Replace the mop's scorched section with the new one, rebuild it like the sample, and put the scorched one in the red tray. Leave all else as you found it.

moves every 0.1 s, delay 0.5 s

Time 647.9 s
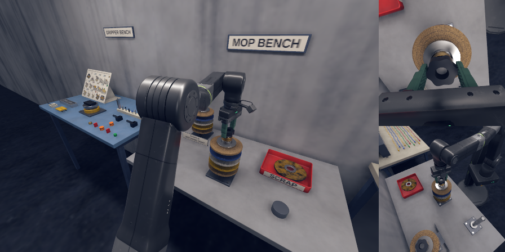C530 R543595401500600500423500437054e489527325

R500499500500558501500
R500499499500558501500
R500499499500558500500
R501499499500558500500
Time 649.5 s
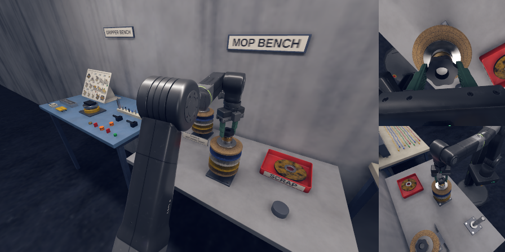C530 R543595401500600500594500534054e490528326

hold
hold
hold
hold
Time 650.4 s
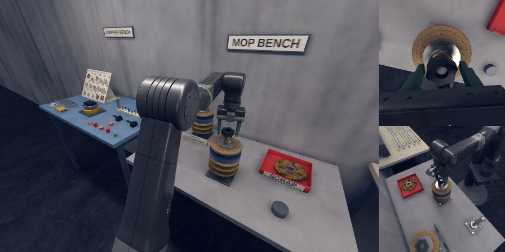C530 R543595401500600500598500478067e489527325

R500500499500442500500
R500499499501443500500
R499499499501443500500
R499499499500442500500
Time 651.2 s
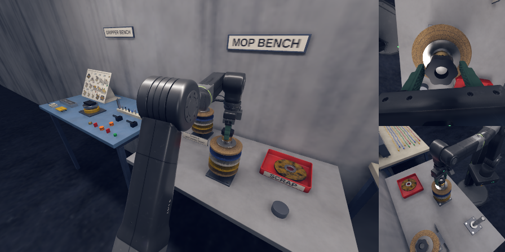C530 R543595401500600500524500597067e489528326

R499500499500442500500
R499499499500443500500
R500499499500443500500
R500499499501442500500
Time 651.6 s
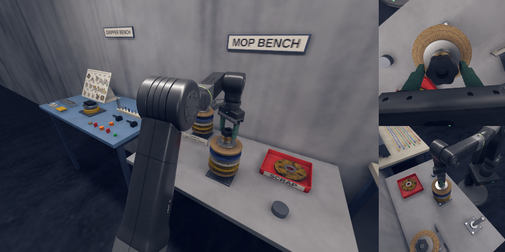C530 R543595401500600500441500581067e489527326

R499499499501442500500
R499499499500443500500
R499500499500443499500
R500500499501442500500
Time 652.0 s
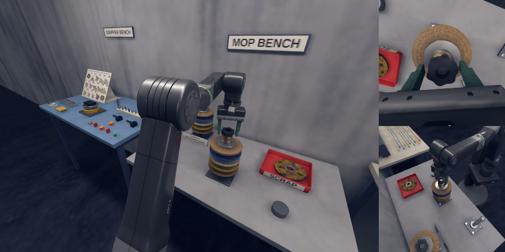C530 R543595401500600500400500507067e490528326

R499499499500442500500
R500499499500443500500
R499499499501443500500
R500499499501442500500
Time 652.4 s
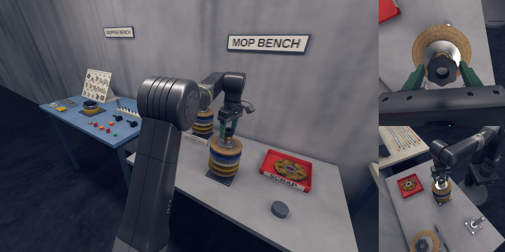C530 R543595401500600500430500428067e490528326

R499499499500445500460
R499499499500458500460
R499499499500473500460
R500499499500487500500
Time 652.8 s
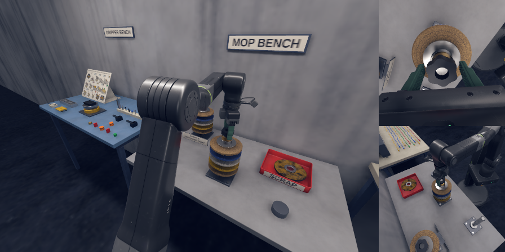C530 R543595401500600500510500400067e490528326

R500500500501496500460
R500500499501499500490
R500500499500500500490
R500500499500501500490
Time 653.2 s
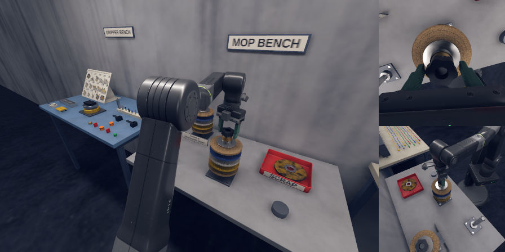C530 R543595401500600500575500434064e489528326

hold
hold
hold
hold
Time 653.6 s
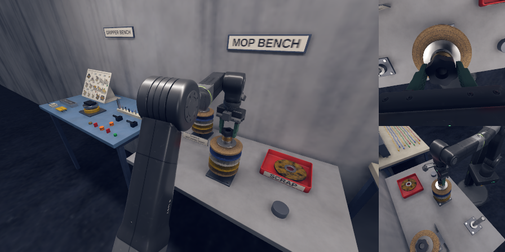C530 R543595401500600500578500437054e490528326

hold
R500500499500523500500
R500500499500546500500
R500500499500555500500
R500500499500555500500
R500500499500555500500
R500500499500556500500
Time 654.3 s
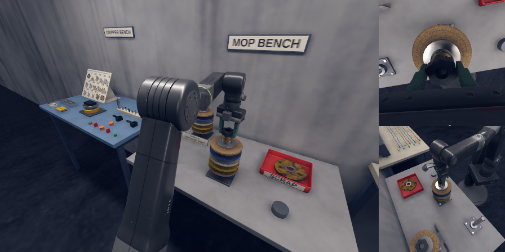C530 R543595401500600500577500436054e490528326

R500500499500556500500
R500500499499556500500
R500500499499555500500
R500500499499555500500
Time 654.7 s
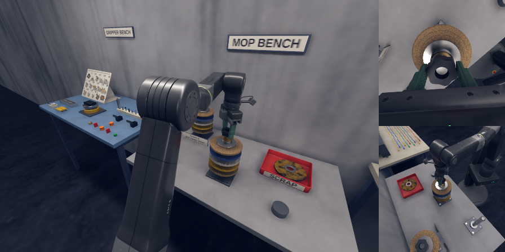C530 R543595401500600500503500400054e490528326

R500500499499556500500
R500500499499556500500
R500500499500555500500
R500500499500555500500
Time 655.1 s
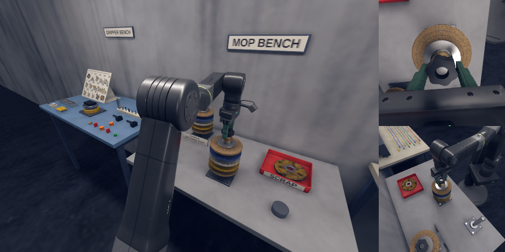C530 R543595401500600501428500431054e490527326

R500500499500556500500
R500500499500556500500
R500500499500556500500
R500500499500555500500
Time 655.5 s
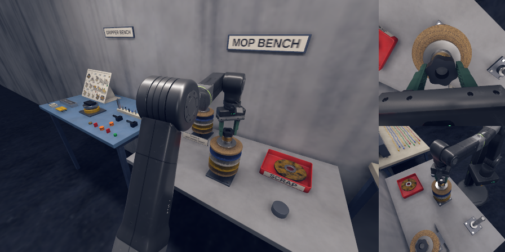C530 R543596401500600500400500496054e489527326

R499499499500491500500
hold
hold
hold
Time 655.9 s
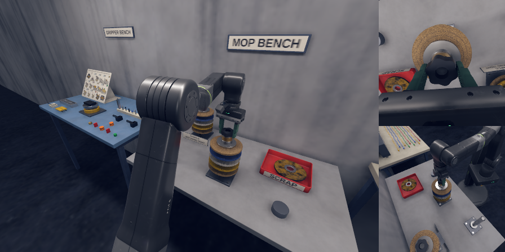C530 R543596401500600500429500570054e489527326

hold
R499499498500497500531
hold
hold
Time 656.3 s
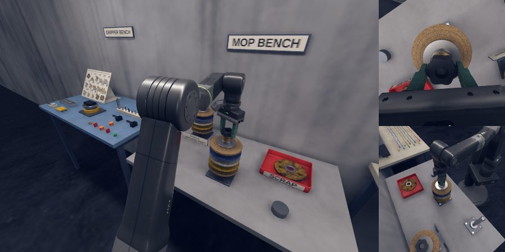C530 R543596401500600500440500580054e489528325

hold
hold
hold
R499497499
R499488499
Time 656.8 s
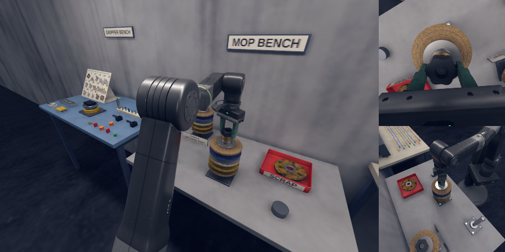C530 R543596401500600500439500579054e489528325

R498479499
R493474497
R486473495
R474480491
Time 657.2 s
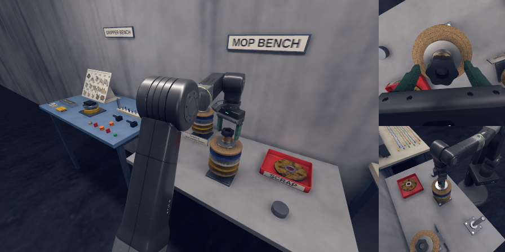C530 R543596401500600500437500578085e489527325

R464489487
R459493485
R460493485
R468494488
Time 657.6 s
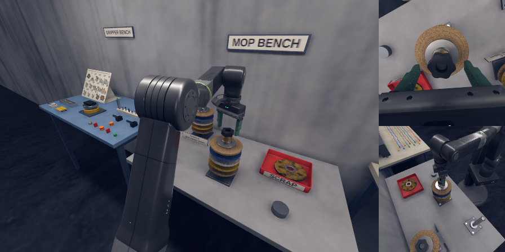C530 R541587400500600500437500578085e487526323

R477496492
R488499495
R496499498
hold
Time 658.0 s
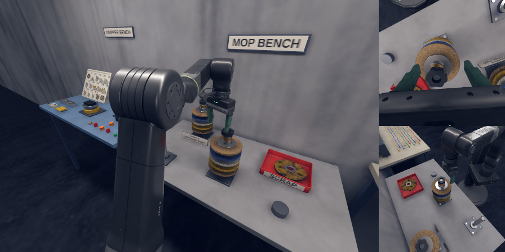C530 R525582395501600500437500578085e479520313

hold
hold
hold
hold
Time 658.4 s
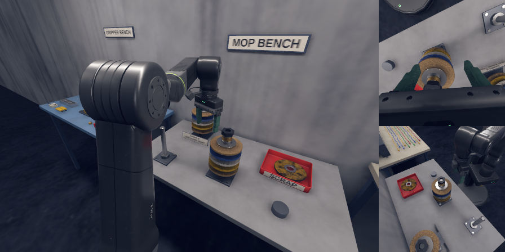C530 R518581392501600500437500578085e476518310

hold
hold
hold
hold
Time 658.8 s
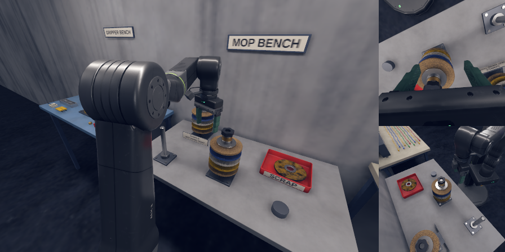C530 R518581392500600500437500578085e476518310

hold
hold
hold
hold
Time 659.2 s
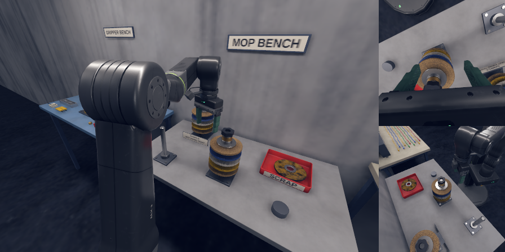C530 R518581392500600500437500578085e476518310

hold
hold
hold
hold
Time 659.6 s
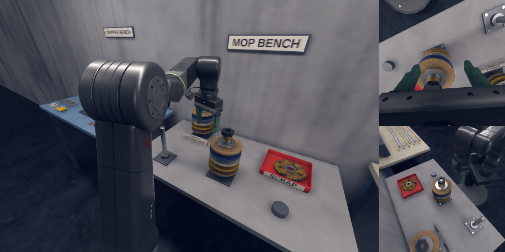C530 R518581392500600500437500578085e476518310

done
